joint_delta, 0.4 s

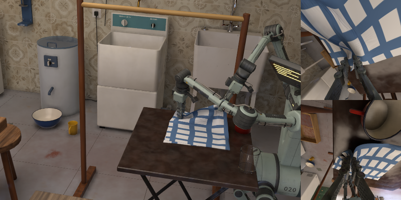R joints 152 -5 -119 92 -46 64 -104, 476 130 871, 37 0 -93, 0 100 0, 4. L joints 100 30 -81 60 107 -97 14, 671 139 814, -2 -32 -95, 35 88 -31, 14. Torso joints 134. Camera 584 1843 1664, 13 -90 -42, -98 -17 6

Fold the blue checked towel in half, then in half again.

R500500500500500500500501 L501500492504488502499493
